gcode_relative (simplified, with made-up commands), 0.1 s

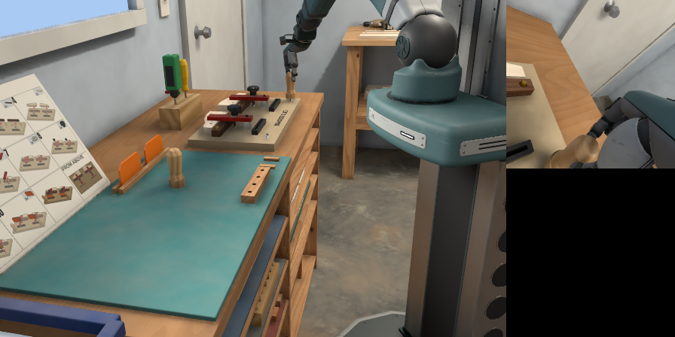R 94 -726 913, 0 -4 -100, 1 -100 4, 16, tips 15 25 124, 15 68 125, 6 44 63. Base. Camera 671 857 1284, -24 -89 -39, -96 27 -3

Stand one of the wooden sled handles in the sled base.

G91 G1 X-0.1 Y-0.2 Z-1.0 A0.0 B0.0 C0.0 S1.1
